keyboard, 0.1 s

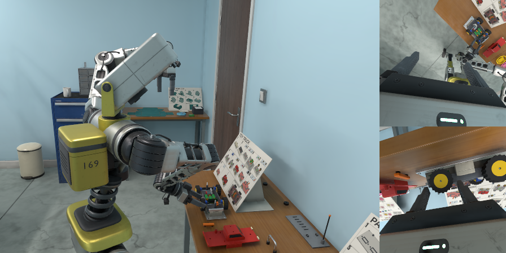R 75 657 1095, 85 50 15, -17 0 99, 67. L -114 203 1350, 0 100 0, 58 0 -81, 110. Base. Camera 721, 1 27 96, 100 -4 0

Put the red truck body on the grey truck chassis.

R> a1 r13 w2 q4 j1
